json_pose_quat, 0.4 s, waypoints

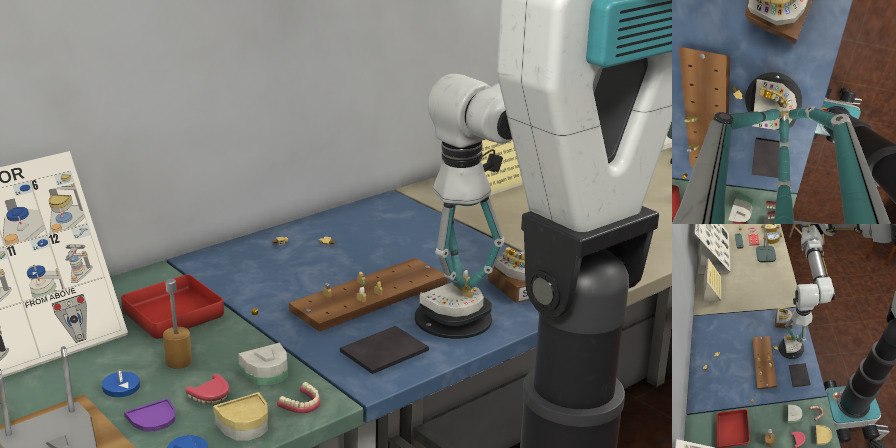R 362 -142 84, 1 -6 -100, -95 32 -3, 7, tips 0 -13 199, 11 8 199, -3 2 199. Base. Camera -753 878 869, 74 -52 -42, -58 -82 -1
{"arm": {"position": [0.362, -0.142, 0.084], "rotation": [0.015, 0.582, -0.813, 0.028], "gripper": 0.007, "thumb": [0.000, -0.013, 0.199], "index": [0.011, 0.008, 0.199], "middle": [-0.003, 0.002, 0.199]}, "base": [0.000, 0.000, 0.000]}

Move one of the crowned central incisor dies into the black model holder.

{"arm": {"position": [0.363, -0.143, 0.077], "rotation": [0.025, 0.584, -0.811, 0.028], "gripper": 0.000, "thumb": [0.000, -0.008, 0.197], "index": [0.004, 0.002, 0.196], "middle": [0.000, 0.001, 0.197]}}
